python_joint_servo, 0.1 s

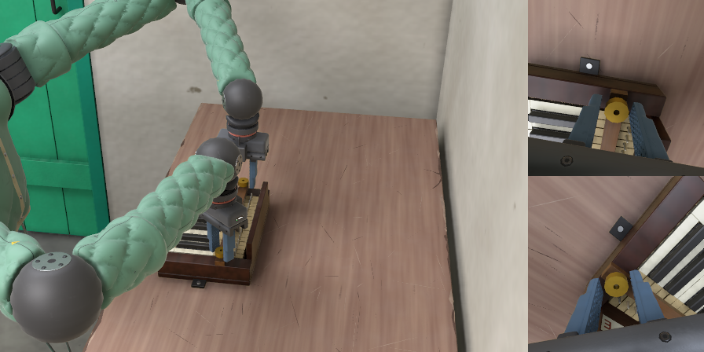R joints 101 38 -101 119 -85 82 -151, 647 -65 75, 1 0 -100, -77 64 0, 33. L joints 111 51 -113 122 -83 77 154, 648 200 72, 0 0 -100, 100 -6 0, 34. Torso joints 546. Base. Camera 892 -1284 1024, -11 84 -53, 99 13 1
right.servo_j([1.760, 0.664, -1.760, 2.078, -1.489, 1.430, -2.628])
right.gripper.move(0.033)
left.servo_j([1.929, 0.883, -1.974, 2.131, -1.449, 1.346, 2.696])
left.gripper.move(0.034)
torso.move(0.546)
base.move(0.000, 0.000, 0.000)

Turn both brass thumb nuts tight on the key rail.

right.servo_j([1.757, 0.663, -1.759, 2.079, -1.491, 1.430, -2.682])
left.servo_j([1.928, 0.883, -1.974, 2.131, -1.449, 1.346, 2.692])
